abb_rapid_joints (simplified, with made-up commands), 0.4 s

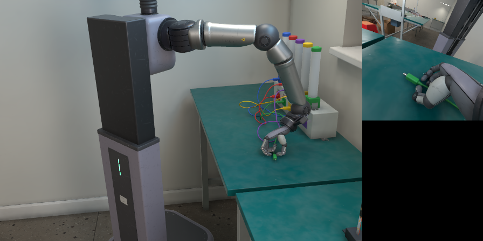R joints 100 60 -2 74 143 67 35, 161 -486 -2, -41 -31 -86, -60 80 0, 7, tips 15 25 90, 15 53 92, 5 36 62, -8 34 56. Torso joints 817. Base. Camera -905 -1135 653, 64 67 -38, 70 -71 -5
MoveAbsJ [99.7,60.2,-2.5,74.0,143.4,66.7,34.9], v10, fine, tool0;
g_MoveTo 6.7;
Set_thumb [15.1,25.2,90.4];
Set_index [14.9,52.8,91.6];
Set_middle [5.5,36.3,62.1];
Set_ring [-8.4,33.6,55.5];
Set_torso [817.3];
Set_base [0.0,0.0,0.0];

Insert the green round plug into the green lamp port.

MoveAbsJ [99.4,60.3,-2.2,73.7,143.5,66.7,34.7], v10, fine, tool0;
g_MoveTo 0.3;
Set_thumb [14.0,29.2,90.4];
Set_index [15.5,46.5,91.6];
Set_middle [5.5,36.9,61.5];
Set_ring [-8.5,33.7,55.1];
Set_base [0.1,0.0,0.0];
